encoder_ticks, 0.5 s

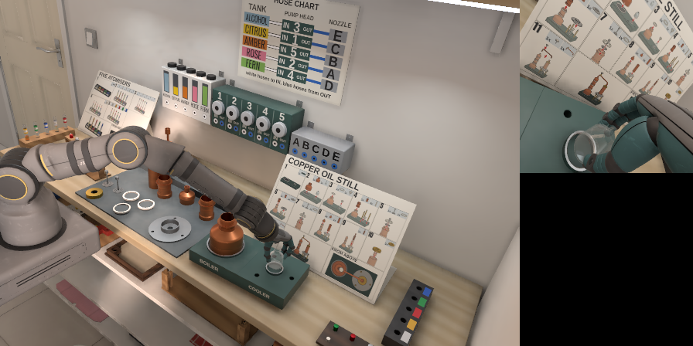R joints 46 65 -16 59 57 34 -66, 471 -464 854, 0 0 -100, 91 -42 0, 34, tips 13 15 104, 20 61 105, 6 61 105. Torso joints 572. Base. Camera -276 -867 1590, 73 48 -49, 59 -81 9
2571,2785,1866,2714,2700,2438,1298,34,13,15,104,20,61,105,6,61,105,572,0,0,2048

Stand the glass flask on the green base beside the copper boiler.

2581,2796,1877,2704,2708,2440,1290,19,14,29,102,19,53,104,6,54,103,572,0,0,2048
